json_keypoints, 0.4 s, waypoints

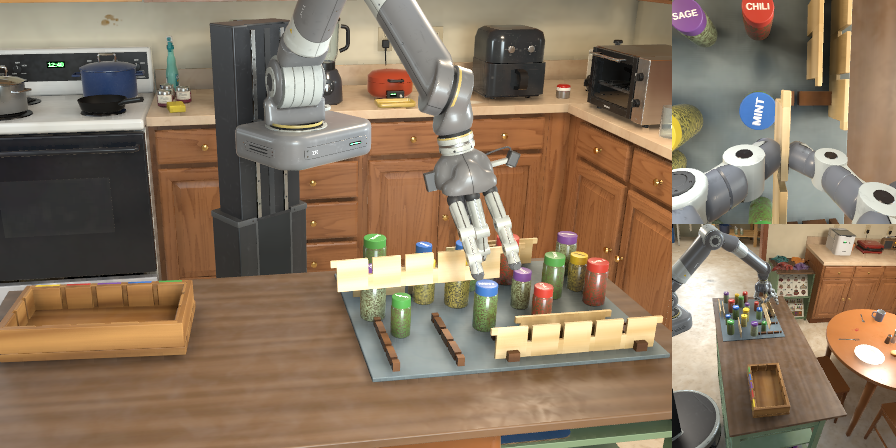R 694 -116 174, 23 12 -97, 80 -59 12, 0, tips 0 -13 175, 30 99 174, 0 10 177, -30 94 176. Base. Camera 1414 -1100 660, -69 63 -35, 67 74 0
{"arm": {"points": [666.6, -130.6, 289.6, 685.8, -110.5, 172.4, 701.8, -122.2, 174.7], "thumb": [0.0, -12.8, 175.1], "index": [30.3, 99.3, 174.2], "middle": [0.0, 9.8, 177.4], "ring": [-30.3, 94.1, 175.9]}, "base": [0.0, 0.0, 0.000]}

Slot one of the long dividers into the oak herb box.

{"arm": {"points": [583.7, -223.1, 288.8, 603.3, -201.0, 172.0, 619.6, -212.4, 174.3], "thumb": [0.0, 6.8, 165.1], "index": [30.3, 95.2, 175.8], "middle": [0.0, -20.7, 159.6], "ring": [-30.3, 94.0, 175.8]}, "base": [-0.1, 0.0, 0.000]}
